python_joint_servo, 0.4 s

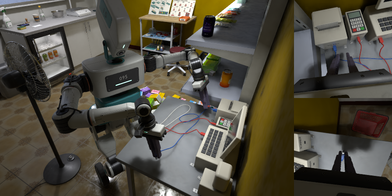R joints 94 25 -85 89 -94 85 130, 536 -56 58, 20 13 -97, -88 -41 -24, 12. L joints 97 83 -83 126 -102 88 64, 434 389 81, 39 12 -91, 37 -93 4, 28. Torso joints 245. Base. Camera 973 -397 745, -69 46 -56, 56 83 -2
right.servo_j([1.643, 0.428, -1.480, 1.552, -1.634, 1.484, 2.262])
right.gripper.move(0.012)
left.servo_j([1.686, 1.452, -1.444, 2.195, -1.778, 1.541, 1.115])
left.gripper.move(0.028)
torso.move(0.245)
base.move(0.000, 0.000, 0.000)

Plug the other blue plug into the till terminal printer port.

right.servo_j([1.591, 0.504, -1.429, 1.697, -1.672, 1.325, 2.094])
right.gripper.move(0.000)
left.servo_j([1.654, 1.354, -1.384, 2.237, -1.635, 1.418, 1.065])
left.gripper.move(0.025)
